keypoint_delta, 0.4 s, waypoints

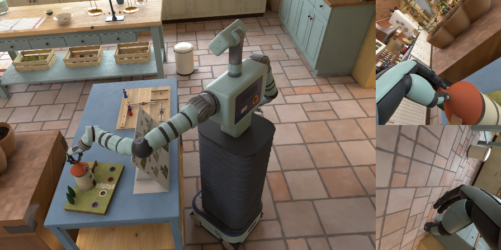R 469 1476 1690, 78 61 12, -41 36 84, 30, tips 13 18 105, 17 61 105, 4 60 106. L -622 1069 912, -17 98 -5, 94 18 30, 6, tips 13 -28 104, 18 -45 105, 4 -48 106. Base. Camera 2134, -4 68 73, 100 6 0

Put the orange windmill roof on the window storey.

R500500500501500500500500500t500500500i500499500 L497501505498498492510500493t501489496i499505498m500505498 B500500500
